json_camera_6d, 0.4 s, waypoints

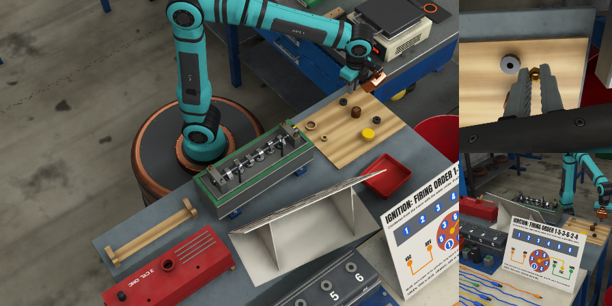R 422 -222 1962, 7 58 81, 70 -61 38, 12. Camera 1553, -7 -58 -81
{"arm": {"position": [0.422, -0.222, 1.962], "rotation": [-0.713, -0.541, 0.447, 0.698, -0.607, 0.379], "gripper": 0.012}}

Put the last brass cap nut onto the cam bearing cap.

{"arm": {"position": [0.323, -0.190, 1.852], "rotation": [-0.932, -0.252, 0.259, 0.355, -0.773, 0.526], "gripper": 0.000}}
